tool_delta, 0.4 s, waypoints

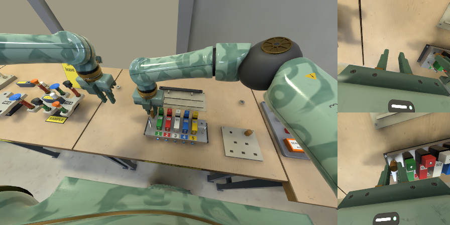R -75 413 294, 0 100 0, 99 0 -14, 21. L -258 363 322, 0 100 0, 99 0 -14, 28. Base. Camera 496, 0 82 58, 100 0 0

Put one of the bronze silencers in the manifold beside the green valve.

R500501507500500500479 L500500500 B500500500
